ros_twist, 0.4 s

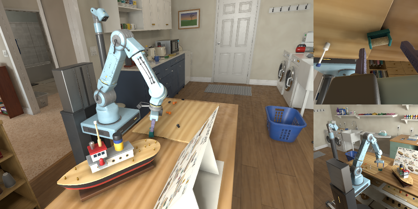R 427 -54 908, -20 -8 -98, 39 -92 0, 69. Base. Camera 840 -836 1390, -40 83 -39, 91 41 -6

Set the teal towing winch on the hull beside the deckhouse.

twist: {linear: {x: -0.002, y: -0.011, z: -0.047}, angular: {x: -0.01, y: 0.03, z: -0.02}}
gripper: {position: 0.069}
cmd_vel: {linear: {x: 0.000, y: 0.000}, angular: {z: 0.000}}
